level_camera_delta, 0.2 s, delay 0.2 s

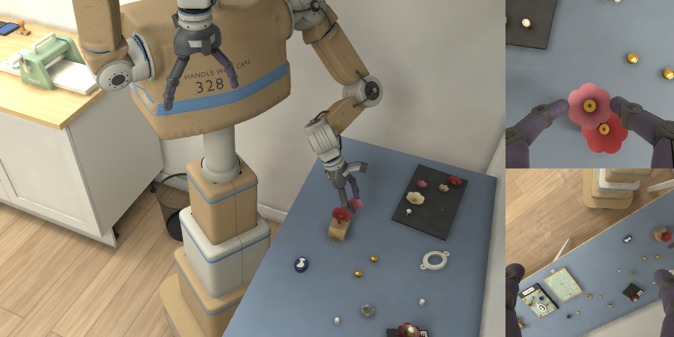R -102 540 809, 0 100 0, 85 0 52, 126, tips 0 -74 146, 0 74 147. L 292 1023 962, 45 88 -16, -33 0 -94, 39, tips 0 28 146, 0 -28 146. Base. Camera 1148, 0 68 73, 100 0 0

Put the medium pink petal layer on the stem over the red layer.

R500500500500500500500 L465510496498510496496t500498499i500502500 B500500500
